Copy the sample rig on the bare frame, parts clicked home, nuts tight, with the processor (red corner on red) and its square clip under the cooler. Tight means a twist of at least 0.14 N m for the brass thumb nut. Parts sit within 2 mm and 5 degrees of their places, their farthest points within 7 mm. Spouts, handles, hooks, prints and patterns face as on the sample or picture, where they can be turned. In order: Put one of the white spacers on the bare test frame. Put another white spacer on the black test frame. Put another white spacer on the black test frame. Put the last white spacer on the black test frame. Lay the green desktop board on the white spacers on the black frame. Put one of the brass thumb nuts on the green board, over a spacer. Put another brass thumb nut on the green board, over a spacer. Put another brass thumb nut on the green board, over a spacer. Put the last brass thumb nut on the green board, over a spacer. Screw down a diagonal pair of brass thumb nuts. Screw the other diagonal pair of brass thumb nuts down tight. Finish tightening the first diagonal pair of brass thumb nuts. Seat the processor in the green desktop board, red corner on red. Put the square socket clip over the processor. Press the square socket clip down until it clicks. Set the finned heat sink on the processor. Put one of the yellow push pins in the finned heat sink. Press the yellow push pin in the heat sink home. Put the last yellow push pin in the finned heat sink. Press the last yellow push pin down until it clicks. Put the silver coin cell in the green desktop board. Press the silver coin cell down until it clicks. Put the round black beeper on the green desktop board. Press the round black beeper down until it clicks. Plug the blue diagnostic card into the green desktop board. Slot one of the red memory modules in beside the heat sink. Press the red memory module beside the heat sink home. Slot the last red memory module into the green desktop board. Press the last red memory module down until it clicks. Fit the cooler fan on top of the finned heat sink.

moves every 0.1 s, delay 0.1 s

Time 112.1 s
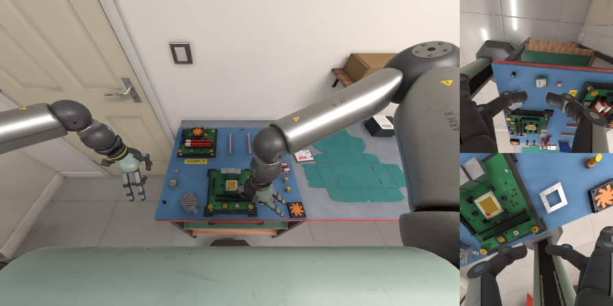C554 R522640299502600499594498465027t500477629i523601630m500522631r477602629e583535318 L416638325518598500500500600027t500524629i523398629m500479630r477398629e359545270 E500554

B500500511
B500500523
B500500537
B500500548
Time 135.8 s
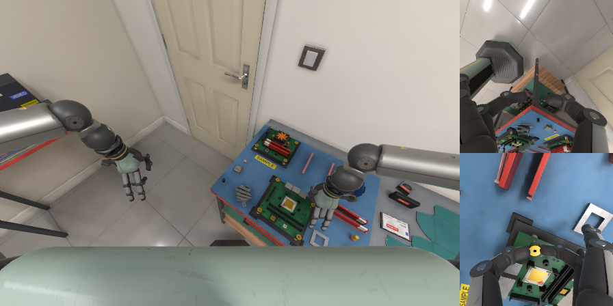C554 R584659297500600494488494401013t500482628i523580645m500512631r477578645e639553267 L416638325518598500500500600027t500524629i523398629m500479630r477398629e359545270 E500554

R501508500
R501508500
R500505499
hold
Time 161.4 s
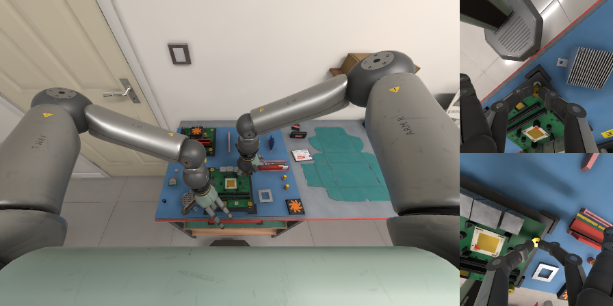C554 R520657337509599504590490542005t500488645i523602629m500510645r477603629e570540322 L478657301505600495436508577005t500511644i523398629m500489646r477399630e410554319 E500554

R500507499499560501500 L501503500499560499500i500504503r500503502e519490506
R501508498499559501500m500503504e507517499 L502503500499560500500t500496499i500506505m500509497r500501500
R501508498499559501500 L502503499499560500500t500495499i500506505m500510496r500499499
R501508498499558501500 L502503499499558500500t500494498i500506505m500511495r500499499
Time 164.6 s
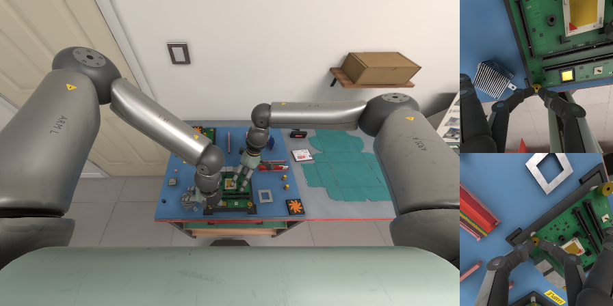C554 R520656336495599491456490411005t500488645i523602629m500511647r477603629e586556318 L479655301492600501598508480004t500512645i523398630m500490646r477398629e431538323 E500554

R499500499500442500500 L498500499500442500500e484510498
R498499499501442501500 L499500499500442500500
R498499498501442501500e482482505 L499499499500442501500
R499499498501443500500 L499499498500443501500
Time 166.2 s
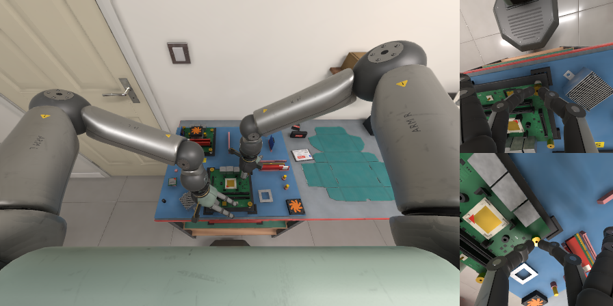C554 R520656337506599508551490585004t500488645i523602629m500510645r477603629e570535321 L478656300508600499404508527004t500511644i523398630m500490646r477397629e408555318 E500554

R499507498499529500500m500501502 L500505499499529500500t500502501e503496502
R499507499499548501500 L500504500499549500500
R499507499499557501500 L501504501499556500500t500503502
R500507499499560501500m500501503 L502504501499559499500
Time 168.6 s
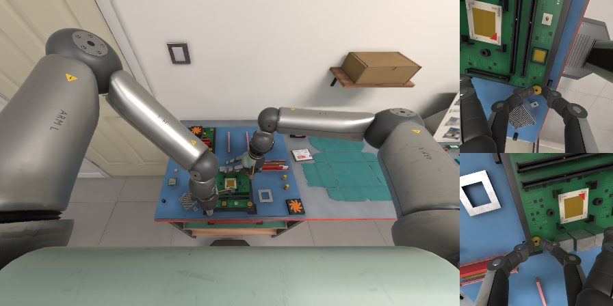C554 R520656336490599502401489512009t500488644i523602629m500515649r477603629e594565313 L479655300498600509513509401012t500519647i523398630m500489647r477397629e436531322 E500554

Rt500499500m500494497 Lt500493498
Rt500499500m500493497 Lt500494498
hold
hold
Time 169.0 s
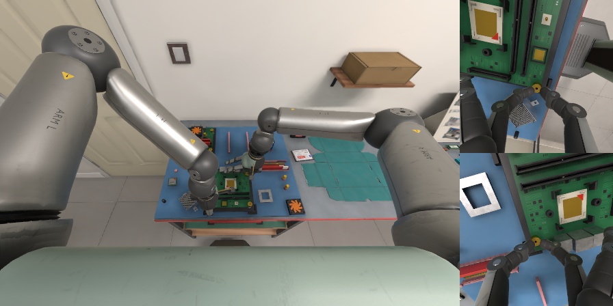C554 R520656336490599502401490513007t500488645i523602629m500513647r477603629e594565314 L479654300498600508513509401007t500514646i523398630m500489647r477397629e436530322 E500554

R500500500500477500500e493482506 L500500500500476500500
R500500500500453500500 L500500500500452500500
R500499501501442500500 L499500500501443500500
R499500499501442500500e486488507 L499501500501443500500
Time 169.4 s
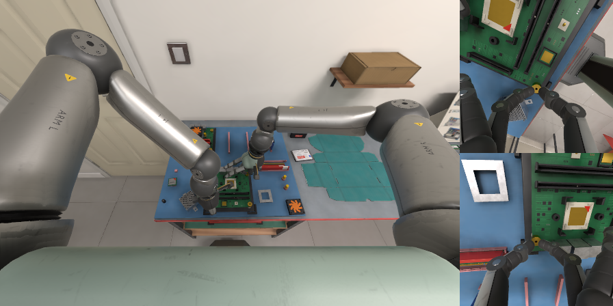C554 R521656336490599499403490479005t500488645i523602629m500511647r477603629e592559315 L479655301496600507546508411006t500513645i523398630m500489647r477397629e436532322 E500554

R499499500501442500500 L499500500500442500500
R499499500501442500500 L499500500500442500500
R499500499500443500500e479485508 L498500499500443501500
R498499499500443500500 L498500499501442501500
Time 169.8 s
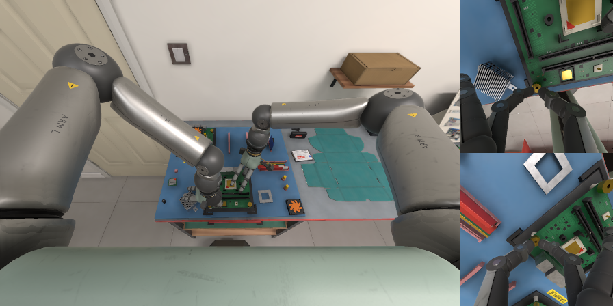C554 R521657336494599492453490413005t500488645i523602629m500511647r477603629e586554318 L479655301492600501597508476006t500513645i523398630m500489647r477397629e432537323 E500554

R498499499501443500500 L498500499501443500500e483508499
R499500499501443500500 L498500499501443500500
R499500498501442500500 L499499498500442501500
R499499498501441500500 L499499498500442500500
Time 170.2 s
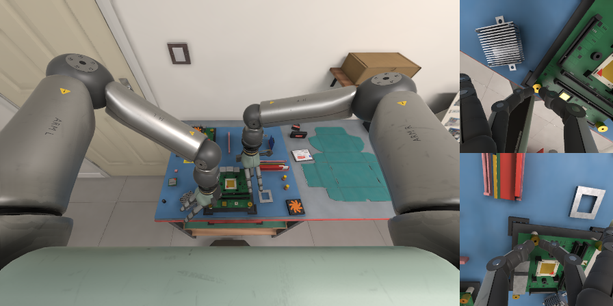C554 R521656336503599490534490407005t500488645i523602629m500511647r477603629e578547321 L478655301493600495581508558006t500513645i523398630m500489647r477397629e426541322 E500554

R499499498500441500500 L499500498501442500500
R499500498500443500500 L499500498501443500500e481511495
R500500498500444501500 L500500497500443501500
R500499498501442501500 L501499498500442500500
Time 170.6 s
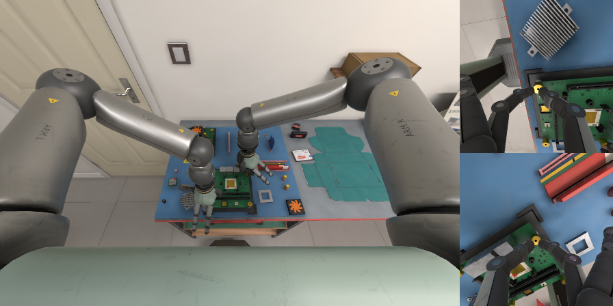C554 R520656336509599496593490466005t500488645i523602629m500511647r477603629e571541322 L478655300500600492509508599006t500513645i523398630m500489647r477397629e417546321 E500554

R500499498501441500500 L501499498500442500500e483509495
R501500498501442500500 L500500498500442500500
R501499498500443500500e509498499 L500500498501442501500
R501500498500446500500 L501501497501446501500
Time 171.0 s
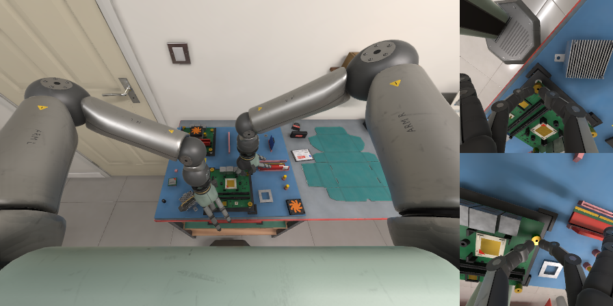C554 R520656336509599504587490549005t500488645i523602629m500511647r477603629e567534321 L478655300507600494431509572006t500513645i523398630m500489647r477397629e410550319 E500554

R501504499500467501500 L503503499500467500500
R501507499500488501500 L501507499500488500500
R500507498500498500500 L499506499
R499507498500505500500 L500506499500504500500
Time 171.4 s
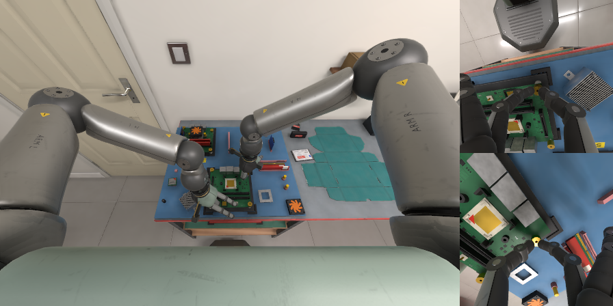C554 R520656337505600508551490586004t500488645i523602629m500510646r477603629e570534321 L478656300508600498404508527005t500512645i523398630m500489647r477397629e408554318 E500554

R499507498499525500500 L500505499499525500500
R499507499498546501500t500500501m500501502 L500505500499546500500e506493503
R500507499498556501500 L501505501499556499500t500503502e509490504
R500507499499558500500m500501503 L502504501499558499500
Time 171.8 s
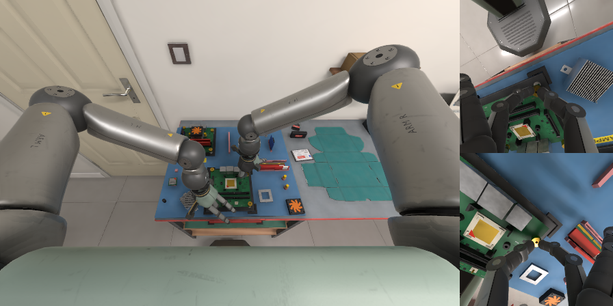C554 R520657337508599506577490563005t500488645i523602629m500510645r477603629e570538322 L478657300506600496419508558003t500510643i523398630m500489647r477397629e410553319 E500554

R500507499499560500500 L502504500499560499500t500504503
R501507499499559501500 L503504500499559499500t500504503
R501507498499560501500m500501503e509519500 L503504499499560500500t500505503e523491506
R501507498499560501500e508517500 L503504499499560500500e525490505
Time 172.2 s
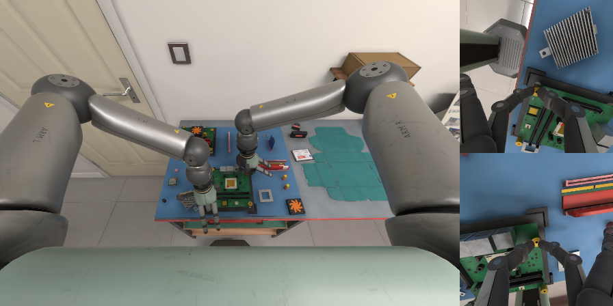C554 R521656337510599499598490484005t500488645i523602629m500510646r477603629e572545322 L478656301501600493490508599004t500510644i523398630m500489647r477397629e415548321 E500554

R501507498499559501500e511517498 L503505498498558500500e522490505
R501507498499558500500 L502505498498558500500t500505503e522493504
R501507498499559500500m500503504 L501504497498559500500t500506503e523492503
R501507498499560501500 L501504497499559500500e523492502
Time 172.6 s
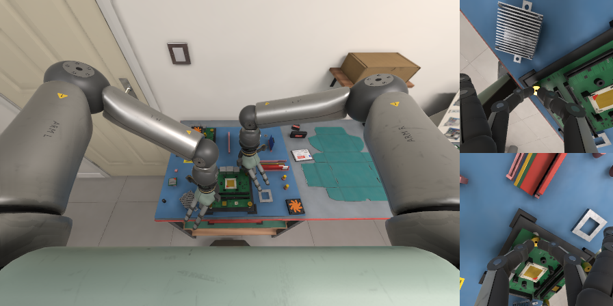C554 R520657337505600492552490415004t500488645i523602629m500509646r477603629e577550322 L478656302494600494569508572004t500510644i523398630m500489647r477397629e424543323 E500554

R501507498499560501500m500504504 L501505497499560500500t500507503e520491502
R501507498499558500500t500500499 L501504497499559500500
R501507498499560500500t500501499m500505503 L500504497499560501500
R501507498499560500500m500506503 L500504497499559501500t500508504
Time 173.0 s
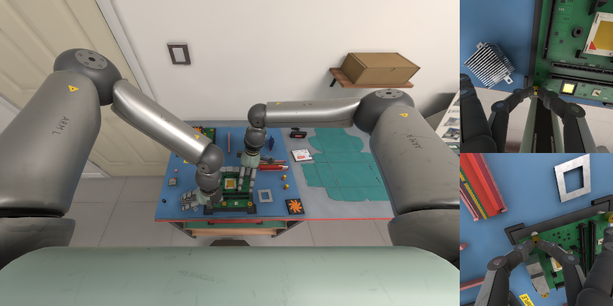C554 R520657337496599491470490405003t500487646i523602629m500508646r477603629e585557319 L479657302492600501600508495004t500510644i523398630m500489647r477397629e432538323 E500554

R501507498499559500500 L500504497499558501500e510492500
R501507498499558499500m500507503 L499504497499558500500t500509504e500500500
R500507497499559499500 L499504497499559500500e493507500
R500506497499555499500m500507503e506513495 L498504497499555500500t500510504
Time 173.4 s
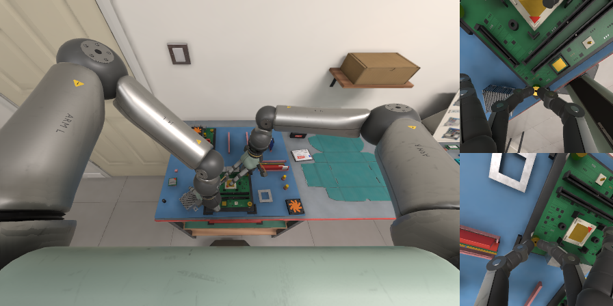C554 R520657337490599497408489462003t500487645i523602629m500509646r477603629e591564315 L479657301495600507561509421003t500510645i523398630m500489647r477397629e436535323 E500554

R500501498499535499500m500508504e502501499 L498499498499535500500
R500497498m500509504 L498495498500513501500t500511503
R500497498500503500500 L499495499
R500497498m500501500 Lt500497498
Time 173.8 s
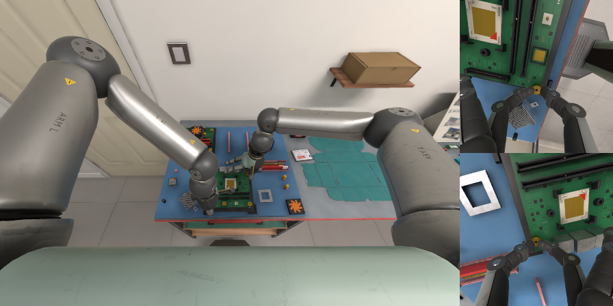C554 R521656336490599502401490512007t500488645i523602629m500513649r477603629e593564314 L479656300498600508513508401010t500517648i523398630m500489647r477397629e434533322 E500554

Rm500496497 L500499498t500493498
Rm500495497 Lt500493498
Rm500496498 Lt500495498
hold
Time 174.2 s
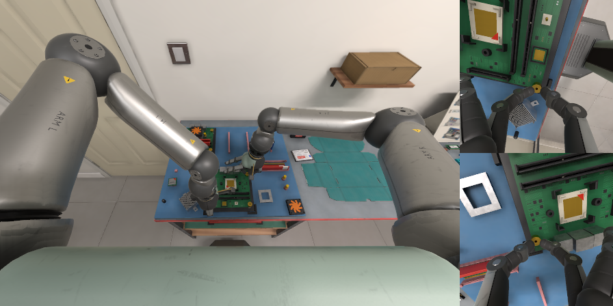C554 R521656336490599502401490513007t500488645i523602629m500512647r477603629e594564314 L479655300498600509513509401008t500515646i523398630m500489647r477397629e434533322 E500554

R500500499500496500500 L500500499500497500500
R500500499500477500500 L500500499500477500500
R500500500501455500500e493489505 L500500499500454500500
R499500500501445500500 L499500500501444500500
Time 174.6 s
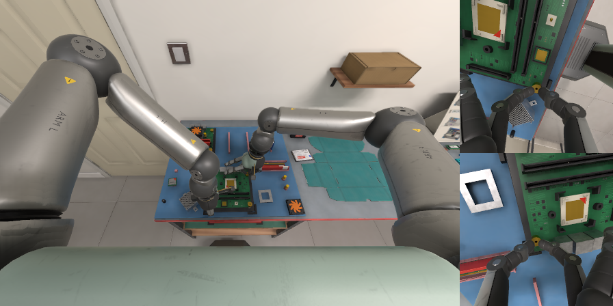C554 R521656336490599500401490499005t500488645i523602629m500511647r477603629e594564314 L479655300497600508527508404005t500512645i523398630m500489647r477397629e434534322 E500554

R499500500501442500500 L498500500501442500500
R498500499500443500500 L498500500501443500500
R499499500501443500500e481486509 L499500500500443500500e491508500
R498499500501442500500 L499500499500442500500
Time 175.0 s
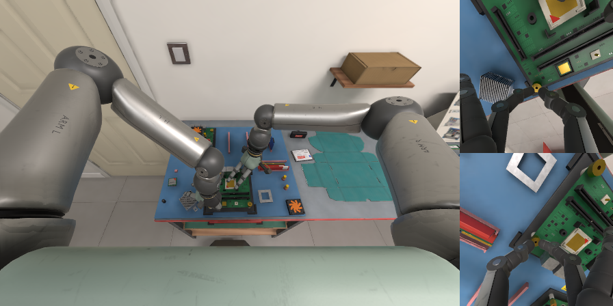C554 R521656336493599493434490425005t500488645i523602629m500511647r477603629e589559317 L479655300492600503589509456005t500512645i523398630m500489647r477397629e432538323 E500554

R498499499501442500500 L499499499501443500500
R499500499500441500500 L498500499501442501500
R499500499500442500500e478484507 L498500499500442501500
R498499498501442500500 L498500498500441500500
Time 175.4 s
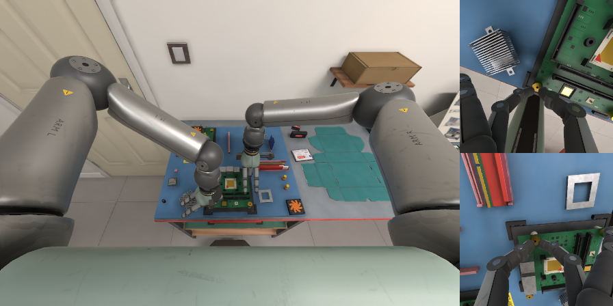C554 R520656336501599490514490402005t500488645i523602629m500511647r477603629e581552320 L478655300492600496592508539005t500512645i523398630m500489647r477397629e427542323 E500554

R499499498501443500500 L499500498501443500500e481511496
R499500498500442501500 L499500498501443500500
R500500498500443501500e486484502 L500499498501443500500
R500499498501443500500 L500499498500442500500
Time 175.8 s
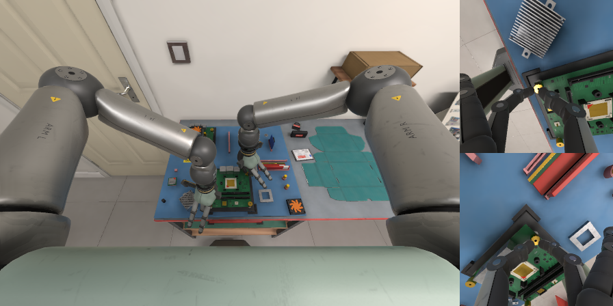C554 R520655336508599494584490447005t500488645i523602629m500511647r477603629e574544321 L478654300498600492530508595005t500512645i523398630m500489647r477397629e418546321 E500554

R500499498501443500500 L500500497500443500500
R500500497500442500500 L500501497500442501500
R500499498501442501500 L500499498500443501500e487507496
R501500498501441501500e504493498 L501499498501441500500
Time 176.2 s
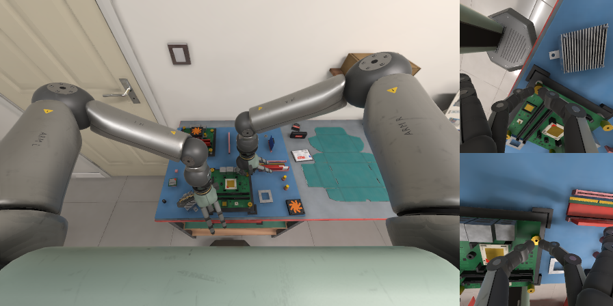C554 R520657336510599502595490528005t500488645i523602629m500511647r477603629e569539322 L478656299505600493448508585005t500512645i523398630m500489647r477397629e411553319 E500554

R502500498500446500500 L502500498501446500500
R501503499500467500500 L502504499500467500500
R500507499 L500507499500488500500
R500507499 L500506499500498500500
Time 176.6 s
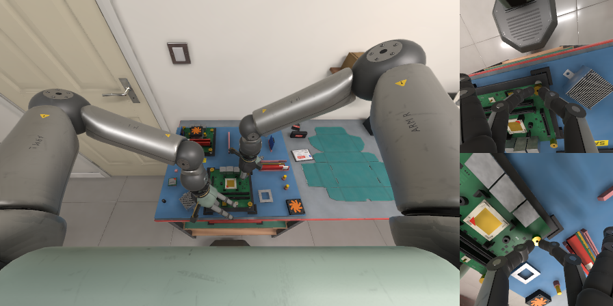C554 R520656336506599508552490585005t500488645i523602629m500510646r477603629e569535321 L478656299508600498405509529005t500512645i523398630m500489647r477397629e408555318 E500554

R499507498500504500500 L500505499500504500500t500501501
R499507498499524500500m500501502 L500504499499524500500
R499507499499546501500 L500504500499546500500t500503502
R499507499499557501500 L501504501499557499500e510491504
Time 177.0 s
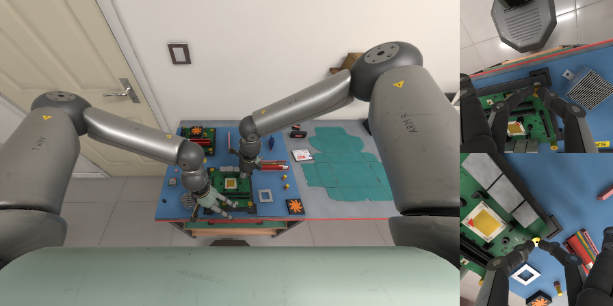C554 R520657337507599508562489578004t500488645i523602629m500510645r477603629e569536322 L478657300508600497409508540003t500510643i523398630m500489647r477397629e408556318 E500554

R500507499498560501500t500499501m500501503 L502504501499560499500
R500507499498559501500 L502504501499559499500t500504503
R500507499499559500500 L503504500499558500500
R501507499499559500500e506518500 L503504499499559500500t500504503e521490507
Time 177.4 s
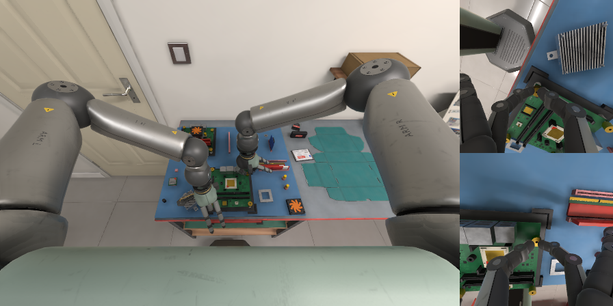C554 R520657337510600500599490505005t500488645i523602629m500510645r477603629e572543323 L478656301503600492469508595004t500511644i523398630m500489647r477397629e413551320 E500554

R501507498499559501500m500502503e509516499 L503504498499560499500e523490505
R501507498499559501500 L503504498498558500500t500504503e523493505
R501507498499560501500m500503504 L502504497498559500500t500505503e523493504
R501507498499559500500 L502504497498560500500e521490504
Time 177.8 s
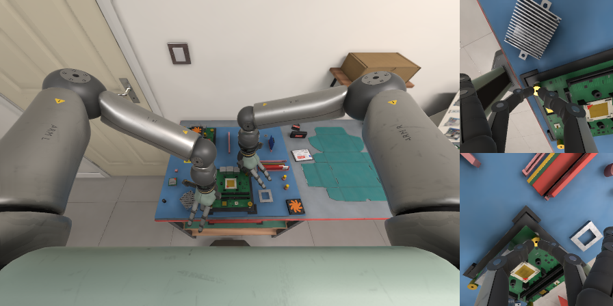C554 R520657337506600493569490428004t500487645i523602629m500509645r477603629e576549322 L478656301496600493551508585004t500511644i523398630m500489647r477397629e421546322 E500554

R501507498499559500500 L501505497499559500500e521492503
R501507498499559500500t500501500m500505504 L500505497499559500500t500506503e520493502
R501507498499559500500 L500504497499559500500e517493501
R501507498499560500500t500501499 L500504497499560501500t500507503e516493501
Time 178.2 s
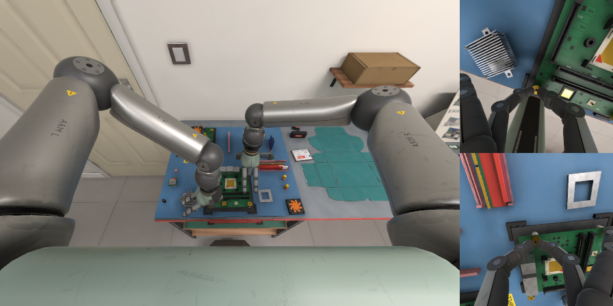C554 R520657337498600490491490401003t500487646i523602629m500508646r477603629e583556320 L478657302492600499598508517004t500510645i523398630m500489647r477397629e429541324 E500554

R501507497500559500500m500507503 L500504497499559501500e514494500
R501507497500559500500 L500504497499559500500t500507503e511493499
R501507497499559500500t500502499m500508503 L500504498499558500500
R500507497499560500500m500509504 L500504497499559500500t500507502
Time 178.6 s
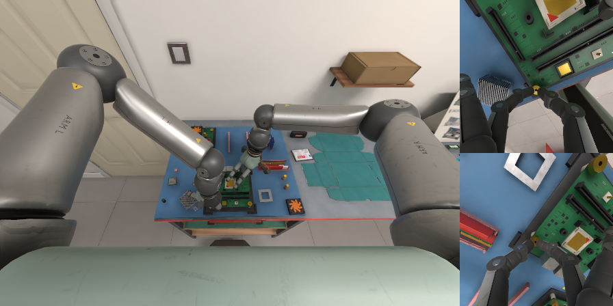C554 R520656337491600496419490442003t500487645i523602629m500508646r477603629e590562316 L479656301493600506576509436005t500511645i523398630m500489646r477397629e435536323 E500554

R500506497499555500500e505513495 L500503497499555500500t500507502
R500501497499536500500m500510504e502503498 L500499498499536500500t500507502m500501500
R500496498499513500500 L500493499499513500500
R500491498m500510504e498488503 L500489499500503500500t500498499m500502500
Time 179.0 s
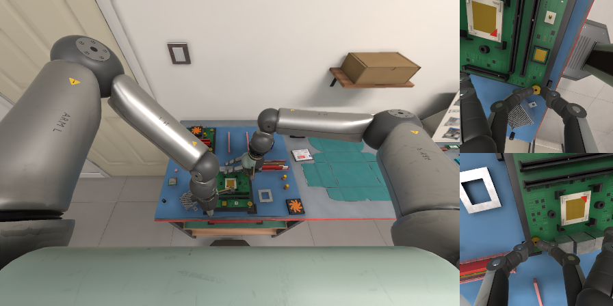C554 R521657337490599502401490510003t500488645i523602629m500509647r477603629e594566314 L479657300498600508515509402011t500516647i523398630m500488647r477397629e435533323 E500554

R500488498t500500501m500499499e499486503 L500487499t500495498
R500491498m500495497e499490502 L499491498
Rt500499500m500494497e499496501
hold
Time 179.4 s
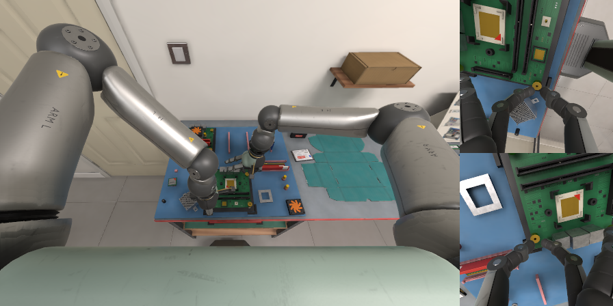C554 R521653336490599502401490513009t500488645i523602629m500514648r477603629e594561314 L479652300498600509513509401007t500514646i523398630m500490647r477397629e435529321 E500554

Lm500499500
hold
Rm500499500
R499496498 L500496498
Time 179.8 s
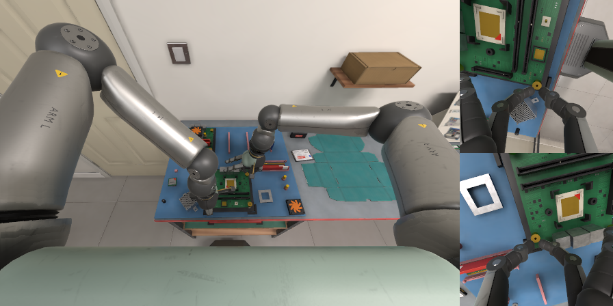C554 R521653336490599502401490513006t500488645i523602629m500511647r477603629e594561314 L479652300498600508513509401006t500513645i523398630m500490647r477397629e434529321 E500554

R499490499e497486503 L500490499
R500487497500493500500e498481503 L500487502500493500500
R501488494500480499500 L499489505500480500500
R502492492500468499500 L498493508500468500500
